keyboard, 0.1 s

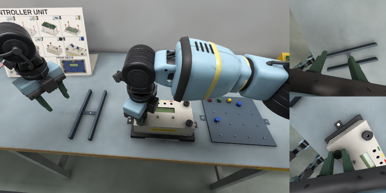R -9 399 242, 0 100 0, 45 0 89, 20. L -294 374 296, 0 100 -1, 54 1 84, 55. Base. Head 4 50. Camera 1291, 0 76 64, 100 0 0

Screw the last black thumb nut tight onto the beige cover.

R> s1 e12 x20
